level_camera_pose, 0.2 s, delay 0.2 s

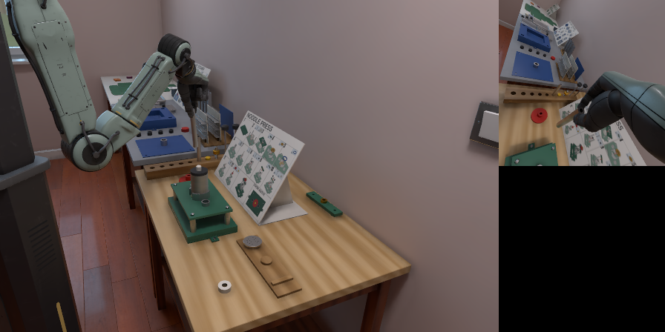R -181 309 1148, 4 99 16, 22 -16 96, 2, tips 20 42 149, 22 72 150, 9 54 76, -13 52 67. Base. Camera 1397, 1 40 91, 100 -3 0
R455577537504599516522484596002t500500500i500500500m500500500r500500500 B500500500

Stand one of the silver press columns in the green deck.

R460573514505598519525481595000t501511497i502489497
